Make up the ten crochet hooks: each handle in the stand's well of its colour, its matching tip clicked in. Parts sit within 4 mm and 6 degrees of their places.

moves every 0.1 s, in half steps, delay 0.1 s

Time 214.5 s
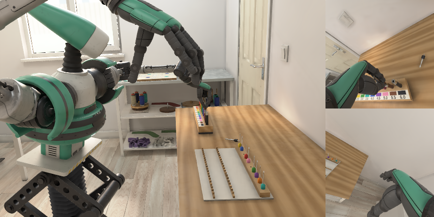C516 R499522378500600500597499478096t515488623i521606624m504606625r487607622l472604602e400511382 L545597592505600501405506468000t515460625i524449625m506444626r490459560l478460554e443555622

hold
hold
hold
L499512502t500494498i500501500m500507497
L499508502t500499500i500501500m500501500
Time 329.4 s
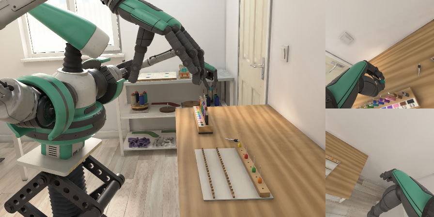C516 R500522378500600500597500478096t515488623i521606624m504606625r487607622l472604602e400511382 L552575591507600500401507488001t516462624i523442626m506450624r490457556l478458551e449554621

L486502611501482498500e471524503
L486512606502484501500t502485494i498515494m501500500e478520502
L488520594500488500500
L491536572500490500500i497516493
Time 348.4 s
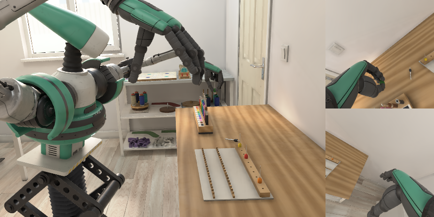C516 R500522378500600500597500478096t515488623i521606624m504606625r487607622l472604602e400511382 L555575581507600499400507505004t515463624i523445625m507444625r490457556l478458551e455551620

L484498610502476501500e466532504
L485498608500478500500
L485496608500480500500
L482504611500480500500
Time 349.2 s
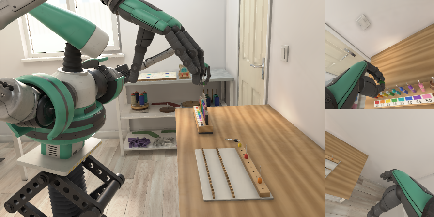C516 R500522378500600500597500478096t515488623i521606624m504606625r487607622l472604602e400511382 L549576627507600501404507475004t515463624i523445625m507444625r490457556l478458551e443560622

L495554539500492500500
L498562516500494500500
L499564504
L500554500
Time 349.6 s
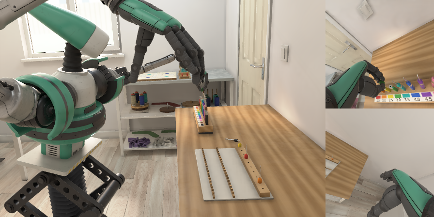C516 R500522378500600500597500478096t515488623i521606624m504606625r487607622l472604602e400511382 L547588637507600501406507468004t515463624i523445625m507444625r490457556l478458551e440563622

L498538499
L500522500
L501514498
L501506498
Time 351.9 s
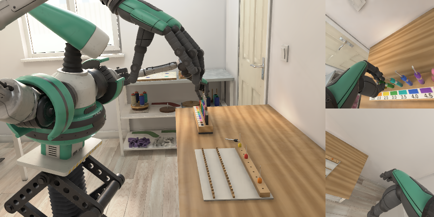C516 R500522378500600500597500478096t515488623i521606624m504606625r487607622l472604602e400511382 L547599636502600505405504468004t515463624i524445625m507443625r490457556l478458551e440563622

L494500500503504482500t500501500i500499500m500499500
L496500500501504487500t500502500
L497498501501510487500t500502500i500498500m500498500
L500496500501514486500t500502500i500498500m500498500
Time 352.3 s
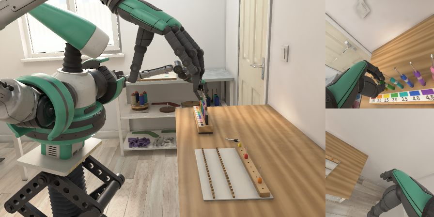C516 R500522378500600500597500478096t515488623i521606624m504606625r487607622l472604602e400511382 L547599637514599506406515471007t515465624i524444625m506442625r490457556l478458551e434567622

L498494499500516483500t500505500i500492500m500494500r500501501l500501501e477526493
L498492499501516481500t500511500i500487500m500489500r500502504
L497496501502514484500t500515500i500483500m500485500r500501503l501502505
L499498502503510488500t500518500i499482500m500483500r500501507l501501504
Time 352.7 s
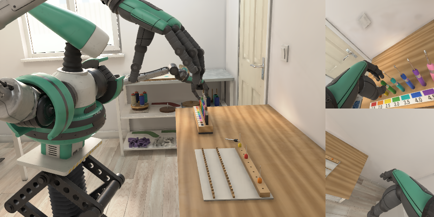C516 R500521378500600500597499478096t515488623i521606624m504606625r487607622l472604602e400511382 L547598636527596505405527482024t515473624i524434625m507434625r490459558l478459552e429571621

L500498500500506494500t500518500i499482500m500482500r500501505
Lt500519500i500482500m500482500r500500504l500499503
Lt500514500i500486500m500486500r500500502l500500503
Lr500500502
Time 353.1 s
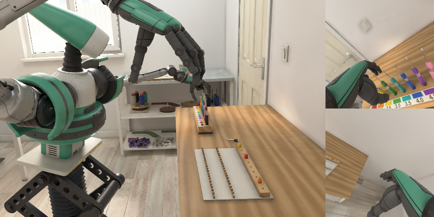C516 R500522378500600500597500478096t515488623i521606624m504606625r487607622l472604602e400511382 L547598637531595505406531486068t515495625i524411626m507411625r490459564l478460556e427573620

hold
Ll501500501
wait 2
L509506499l500501501
L518516498
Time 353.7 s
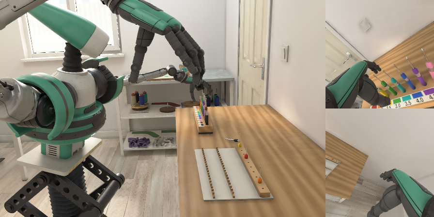C516 R500522378500600500597500478096t515488623i521606624m504606625r487607622l472604602e400511382 L547597637531595505406531486079t515500624i524406626m507406625r490460566l479460559e427573620

L522526498
L522530500499500502500
L515528500
L507522499
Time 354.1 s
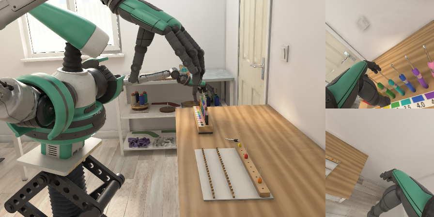C516 R500522378500600500597500478096t515488623i521606624m504606625r487607622l472604602e400511382 L551601636530595505406531486079t515500624i524406626m507406625r490460566l478461560e431571621

L501518498
L498516499e499510497
L499514502
L502512501
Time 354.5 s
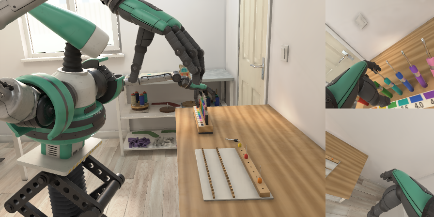C516 R500522378500600500597499478096t515488623i521606624m504606625r487607622l472604602e400511382 L552607636530595504406530486079t515500624i524406626m507406625r490460566l478461560e432571621

L503512499
L501514498
L503518499
L504522501
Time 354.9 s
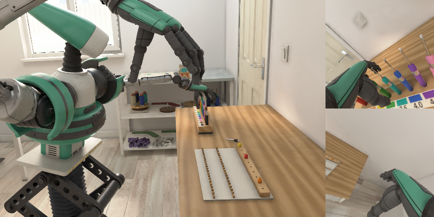C516 R499522378501600500597499478096t515488623i521606624m504606625r487607622l472604602e400511382 L553608636530595504406530486079t515500624i524406626m507406625r490460566l478461560e432571621

L504526506
L501528507
L501530509497500501500
L499532513
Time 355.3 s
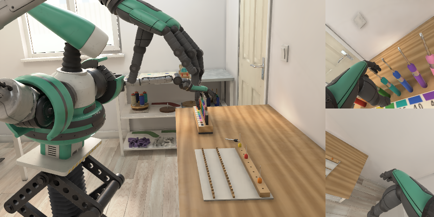C516 R499522377501600500597499478096t515488623i521606624m504606625r487607622l472604602e400511382 L554609636530595505406531486079t515500624i524406626m507406625r490460566l478461560e433571621

L497534514
L497534512
L496530511
L496530511
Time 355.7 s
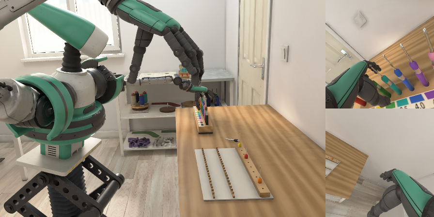C516 R499522378501600500597499478096t515488623i521606624m504606625r487607622l472604602e400511382 L554610637531595504406531486079t515500624i524406626m507406625r490460566l478461560e433570621

hold
hold
hold
L496520505t500494500i500505500m500506500
L497510503t500489500i500510500m500511500
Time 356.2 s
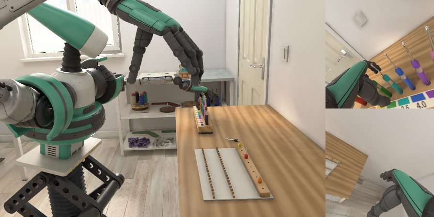C516 R499522377501600500597499478096t515488623i521606624m504606625r487607622l472604602e400511382 L553610638530595504406531486079t515500624i524406626m507406625r490460566l478461560e433570621

L498500499500500500500t500488500i500511500m500512500
L499488497t500489500i500511500m500512500
L491474494t500489500i500511500m500512500e490508498
L485460494t500502500i500512500m500512500e486512497
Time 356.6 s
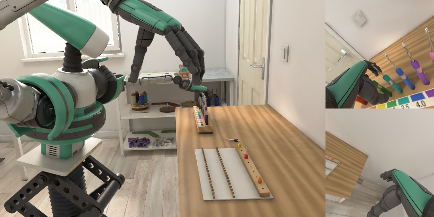C516 R500522378500600500597500478096t515488623i521606624m504606625r487607622l472604602e400511382 L553609638529596504406530486056t515490624i524418626m507419625r490460566l478461560e433570621

L481450494t500505500i500512500m500512500e482508497
L481440494t500500499i500503500m500501500e487502499
L488432497t500491499i500500499m500500499r500500499l501499499e497496501
L496426499t500498500i500503500m500503500r500500501l501500500e507490503
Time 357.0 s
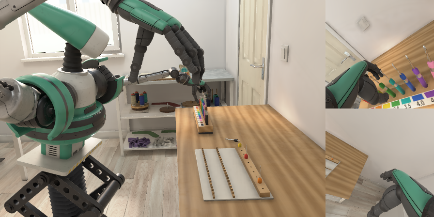C516 R500521378500600500597499478096t515488623i521606624m504606625r487607622l472604602e400511382 L549599636530595504406531486043t515490624i524431626m507432625r490460566l478461560e429572620

L502424494t500496500i500505500e516486504
L503430488500502500500t500493500i500504500r500500501e520486504
L507442466501506503500t500487500i500504500m500503500
L513458441501510503500t500488500
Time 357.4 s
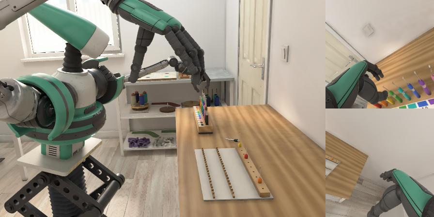C516 R500521378500600500597500478096t515488623i521606624m504606625r487607622l472604602e400511382 L549584635530595504406530486033t515483624i524434625m507435625r490460566l479461560e432570621

L518476417502516505500t500497499i500504499m500504499r500500499
L522486401502520505500t501492498i499507498m499506498r500500497l500500498
L523494393502522505500t500497500i500499500m500499500r500500499l500499500e532480502
L523500393501524507500t500496500i500501500m500501500e537482500
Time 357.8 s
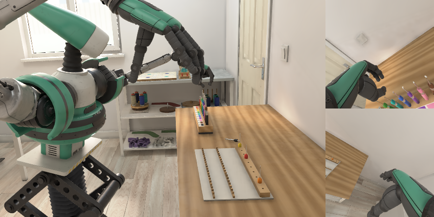C516 R500521378500600500597499478096t515488623i521606624m504606625r487607622l472604602e400511382 L552578622528596502404528495020t515473624i524437625m507438625r490460566l479461560e437565622

L522500395501526507500t500492498i500503499m500502499r500500498l500499498
L522498395501528507500t499502500i500499500m500499500r500500501l500500501
L523502393503530508500t499502501i500497501m500497501
L523502393503530508500l500500501
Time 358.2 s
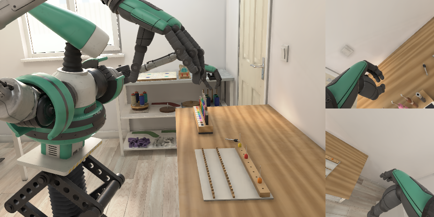C516 R500521378500600500597499478096t515488623i521606624m504606625r487607622l472604602e400511382 L557577597523597499404523515010t516465622i523441624m506440624r490460564l479460558e445559622

L523504393503530508500
L522510395501530507500
L524516396501530507500l500501500
L524524397501530507500
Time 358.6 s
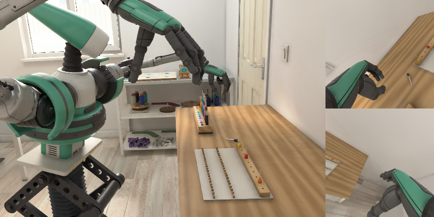C516 R500522378500600500597500478096t515488623i521606624m504606625r487607622l472604602e400511382 L561578576517599498408517534018t515470624i524437625m506437625r490460566l478460559e457550619

L521532399503528508500
L520538400501528507500e562464458
L522542401502526505500
L523542406502524505500
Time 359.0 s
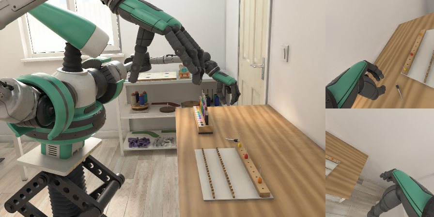C516 R500522378500600500597499478096t515488623i521606624m504606625r487607622l472604602e400511382 L566584555510599497416510553018t515470624i524437625m506436625r490460566l478461559e471542611

L519550409502522505500
L518552417500520504500
L513552434501514503500
L509546456500510500500e530506469
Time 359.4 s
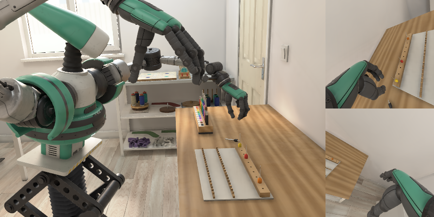C516 R500522378500600500597499478096t515488623i521606624m504606625r487607622l472604602e400511382 L571595533505600498428505569018t515470624i524437625m506436625r490460566l478461559e484539600

L504536478e516504483
L502524494500502500500
L500514500
L497510501
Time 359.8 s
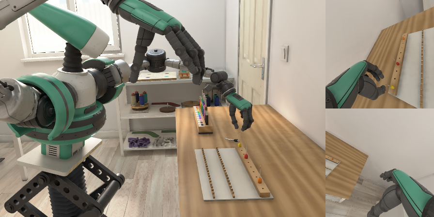C516 R500521378501600500597499478096t515488623i521606624m504606625r487607622l472604602e400511382 L572603526504600498431505572018t515470624i524437625m506436625r490460566l478461559e489540595

L500504500
hold
hold
hold
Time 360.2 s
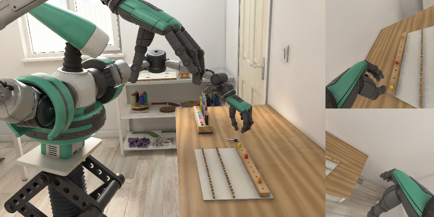C516 R500522378500600500597500478096t515488623i521606624m504606625r487607622l472604602e400511382 L572605526504600498431504572018t515470624i524437625m506436625r490460566l478461559e489541595

hold
L497518501
L497538501
L498556499498498499500
L500560500
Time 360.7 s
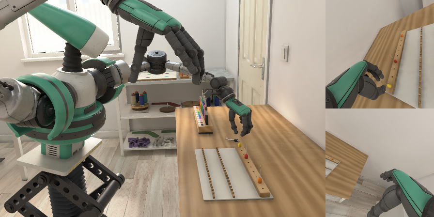C516 R500522378500600500597500478096t515488623i521606624m504606625r487607622l472604602e400511382 L572610526504600498431504572018t515470624i524437625m506436625r490460566l478461559e489542595

L499552502500500500500
L500538500e507510492
L500522500e504504495
L499512502e501498498
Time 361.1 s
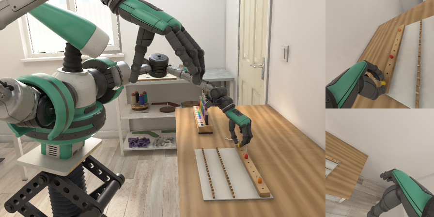C516 R500522378500600500597500478096t515488623i521606624m504606625r487607622l472604602e400511382 L572619526504600497431505572018t515470624i524437625m506436625r490460566l478461559e491546594

Le501496498
hold
hold
hold
Lt500496500i500505500m500505500
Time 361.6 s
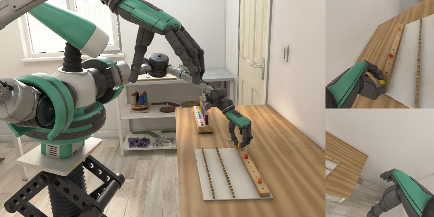C516 R500522378500600500597499478096t515488623i521606624m504606625r487607622l472604602e400511382 L572621527504600497431505572018t515470624i524437625m506436625r490460566l478461559e491546593

hold
Lt500496500i500505500m500505500
Lt500496500i500505500m500505500
Lt500496500i500505500m500505500
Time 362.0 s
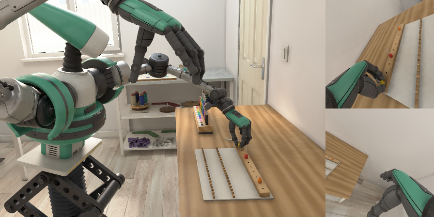C516 R500522378500600500597500478096t515488623i521606624m504606625r487607622l472604602e400511382 L572621527504600497431505572009t515466624i524441626m506442625r490460566l478461559e491546593

Lt501500500i500506500m500506500
Lt501496499i499503499m500502499
L498500499t501489496i499505497m500504497r500500498l501499498
Lt502481493i498507496m499506495r500500497
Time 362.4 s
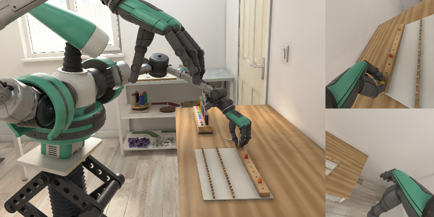C516 R500522378500600500597500478096t515488623i521606624m504606625r487607622l472604602e400511382 L572621526504600497431505572006t515466625i524445626m506445626r490460566l478461559e491546593

Lm499507496l501499497
L500494500i498509497m499508496r500500497
L500488500r500500497l501500498
L500474500l500500498
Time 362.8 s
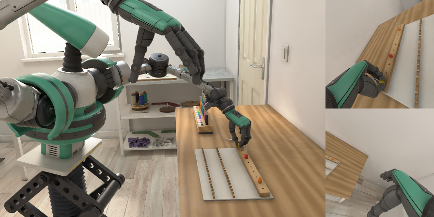C516 R500522378500600500597500478096t515488623i521606624m504606625r487607622l472604602e400511382 L572620526504600497431505572003t515463623i524444625m506445625r490460562l479460556e491546593

L500458500r500500497l500500498
L502436501
L499414502r500499497l500499498
L498400510500498500500
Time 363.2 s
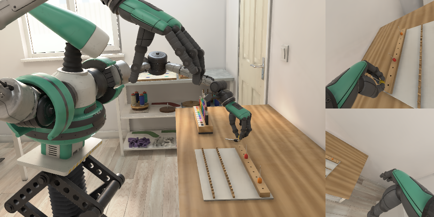C516 R500522378500600500597500478096t515488623i521606624m504606625r487607622l472604602e400511382 L572612527504600497431505572003t515463623i524444625m506445625r490460560l479460554e490543595

L493402527500492500500e476470523
L490412552499486502500t501485495m500507497r500499498l500499498e464474531
L483424575499482502500e453486544
L481440591500478500500e446500549
